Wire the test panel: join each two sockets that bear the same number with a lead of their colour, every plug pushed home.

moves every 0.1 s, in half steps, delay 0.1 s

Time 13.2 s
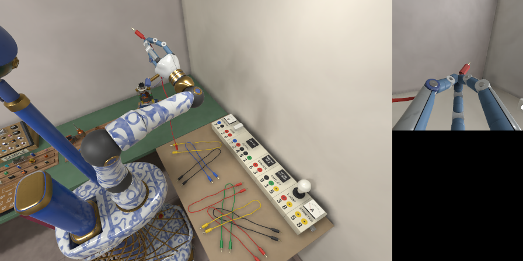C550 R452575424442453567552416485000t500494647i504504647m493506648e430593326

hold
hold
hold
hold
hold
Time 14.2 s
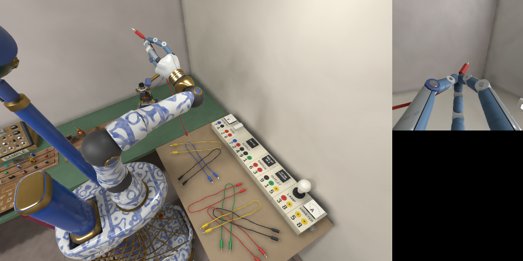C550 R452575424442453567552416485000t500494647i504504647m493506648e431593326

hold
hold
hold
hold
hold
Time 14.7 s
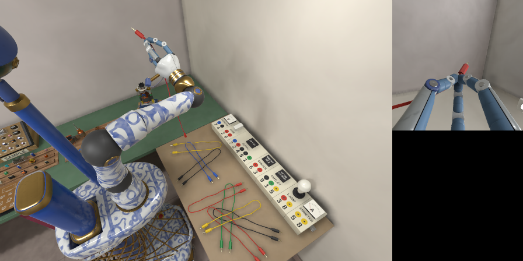C550 R452575424442453567552416485000t500494647i504504647m493506648e431593326

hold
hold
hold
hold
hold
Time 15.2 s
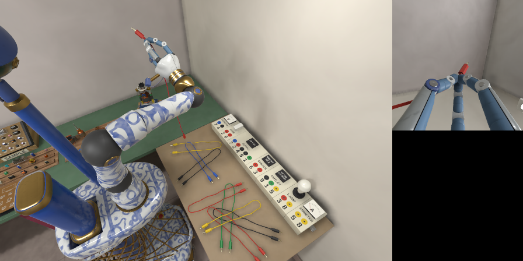C550 R452575424442453567552416485000t500494647i504504647m493506648e431593326

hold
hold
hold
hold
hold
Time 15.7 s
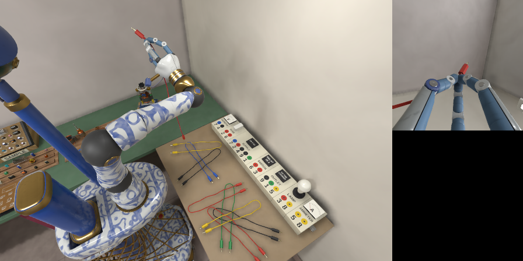C550 R452575424442453567552416485000t500494647i504504647m493506648e431593326

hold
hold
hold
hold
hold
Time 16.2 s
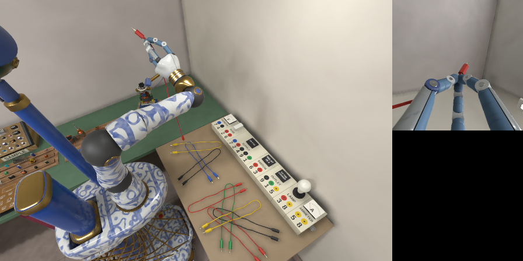C550 R452575424442453567552416485000t500494647i504504647m493506648e431593326

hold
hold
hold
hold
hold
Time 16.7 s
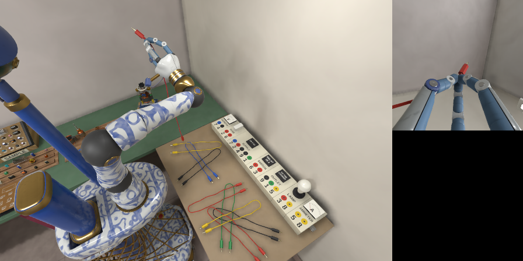C550 R452575424442453567552416485000t500494647i504504647m493506648e431593326

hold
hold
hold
R503516486
R506532473
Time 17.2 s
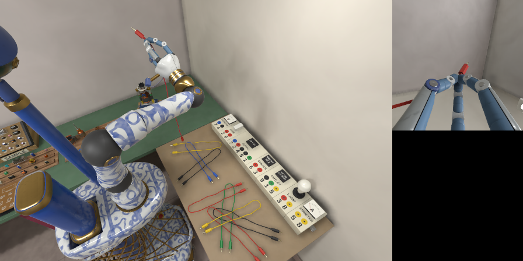C550 R452575424442453567552416485000t500494647i504504647m493506648e431593326

R509538468
R509536471498500499500
R506530476
R504524480498500499500
R504520484t500510495i490493494m512491492
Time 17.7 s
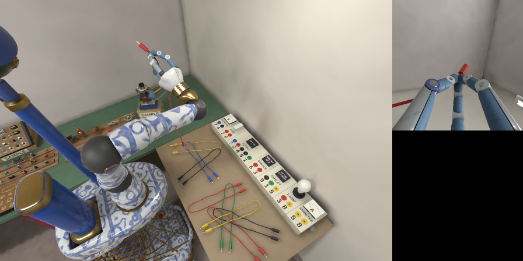C550 R454585416443453567552416486000t500494647i504504647m493506648e431594321

R505516487t500507496i494495496m508493494
R505520482498500499500t500506497i495495497m507494495
R505526478e506510481
R505528478e515518469
R507526479498502499500e513516473
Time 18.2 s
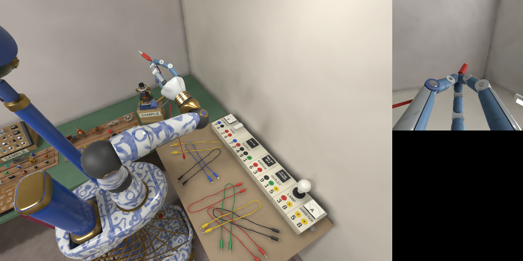C550 R455591412443454568552415486000t500494647i505504647m493506648e432596318

R505518482
R501512489
R500506496
R501502498
hold
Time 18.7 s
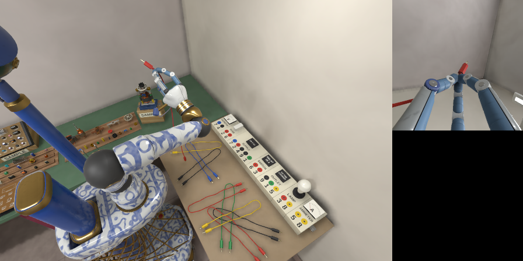C550 R456596408443455569551415486000t500493647i505504647m493506648e434598314

hold
R502524501497500498500
R502550501492502493500
R503566502483506486500t500507497i493495496m508494495
R504578505473508478500t500508496i492494495m510493494
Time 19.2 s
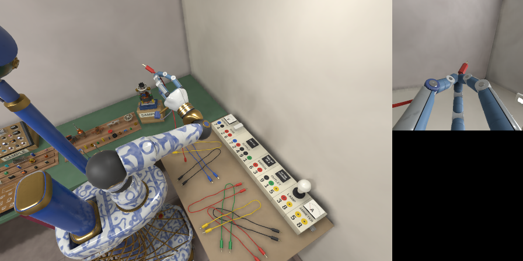C550 R456601408443458570549414488000t500493647i505504647m493506648e435599314

R506582506469510474500t500509495i491494494m511492493
R510582508465510472500t500510495i490493494m512492493
R513580510462512470500t500511495i489492493m513491492
R516574513462512470500t500511494i489492492m514490491
R518572517460512469500
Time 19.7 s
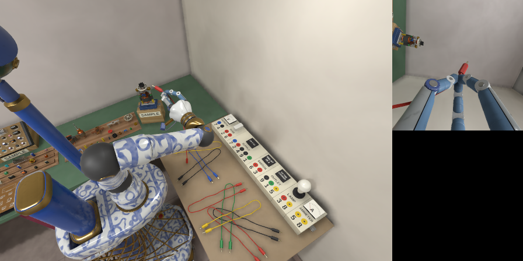C550 R459625410444494583527404512000t500494647i504504647m493506648e431595319

R519568520460512469500
R521564521460512469500
R523562524460512469500
R527558526460512469500
R528558527460512469500i489492493
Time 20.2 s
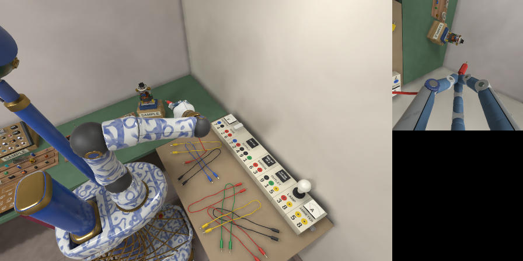C550 R465645415458540582503411545000t500494647i504504646m493506648e423589332

R530556528460512469500
R532554529460514469500
R533552532461514467500
R533552532459512466500
R534552533460512469500
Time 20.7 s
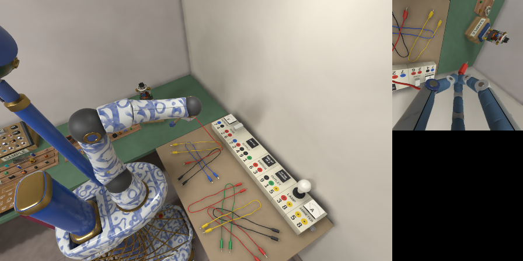C550 R474662422484577562486436575000t500494647i504504647m493506648e419588342

R538552535460514469500
R540552536461514467500
R539554537461514467500
R540556538461514467500
R544556540461514467500
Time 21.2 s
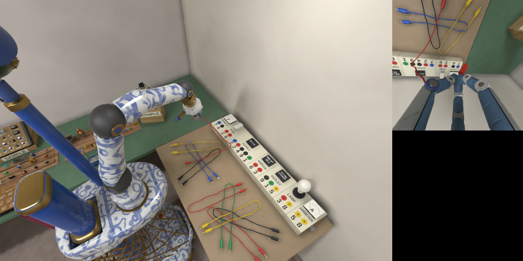C550 R487678431518595527481476595000t500494647i504504647m493506648e434592353

R546558541461514467500
R547560542461514467500
R549560543463512468500
R554562546465512469500
R561566547469510474500
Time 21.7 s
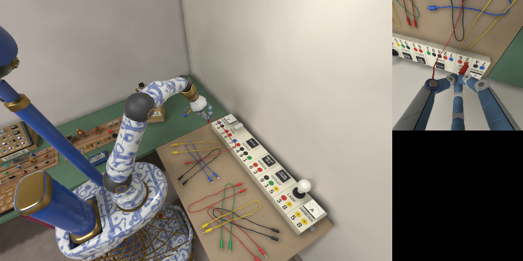C550 R499692441543590494489511599000t500494647i504504647m493506648e445604375

R565568548475508479500
R570568548486504488500
R570570543
R558570532499500497500
R539568520
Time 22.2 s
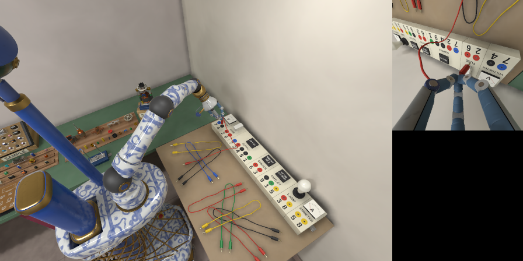C550 R518709454555580476498530595000t500494647i504504647m493506648e453631399

R519556511
R510540503
R503522499t500510495i491493494m512491492
R501512498t500507497i494495496m508493495
Rt500506497i495495497m507494496
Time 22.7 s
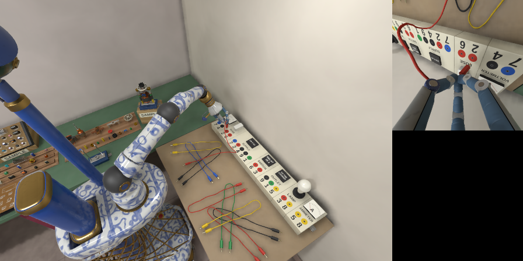C550 R524722457555580476498530595000t500494647i504504647m493506648e456643404

hold
Rm508494495
hold
R498500499
R496508500498500499500e503506499
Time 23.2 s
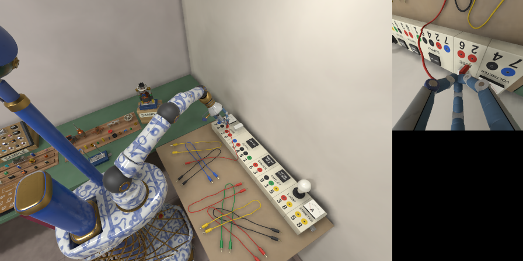C550 R524722457555580476498530595000t500493648i505504647m493506648e456643404

R492516498497500498500
R492514498
R496510500
hold
hold
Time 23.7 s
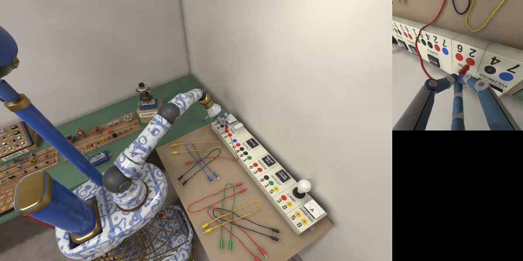C550 R523725457556579475498532595000t500493648i505504647m493506648e456644405

hold
hold
hold
R499500497
R500500496
R502502497
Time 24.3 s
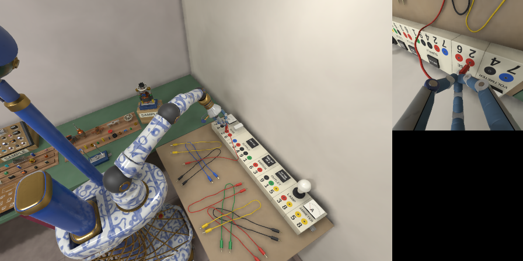C550 R523726457556579475498532595000t500493648i505504647m493506648e456644405

R503504499
R504504500
R504504500
R504504500
R503506502
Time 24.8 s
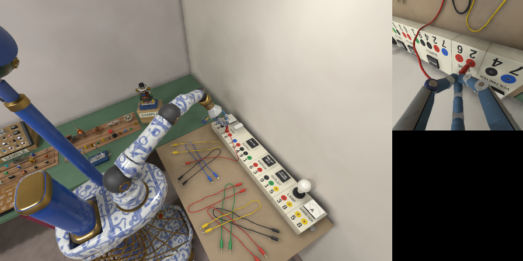C550 R524727457556579475498532595000t500493648i505504647m493506648e456645405

R502508501
R498510499
R496508500498500499500
Rt500508497
Rt500509496i492495495m510493494
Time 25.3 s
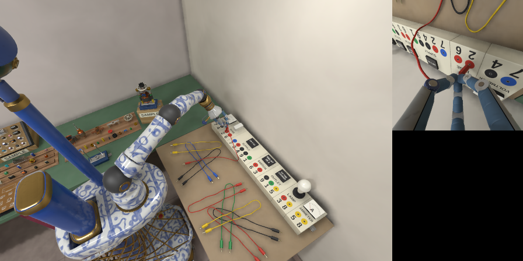C550 R524728457557578474499532595000t500493648i505504647m492505648e456647406

Ri491494494m511493493
Rt500510495i490493494m512492493
Rt500511494i489492493m513492492
Rt500513493i487491491m516490490
R501506498t500516491i484489488m519488487
R501512498i483489488
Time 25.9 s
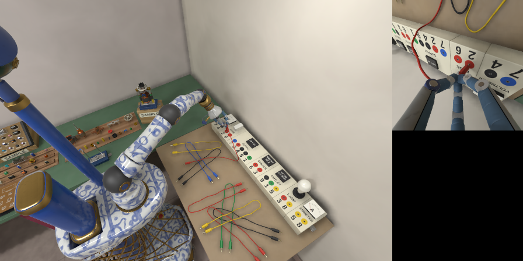C550 R524728457557578474499532595000t500494648i504504647m493505648e456647406

R500514500501500503500
R501510503503500506500
R501510503507500516500
R502510501511500522500
R502512501512500523500
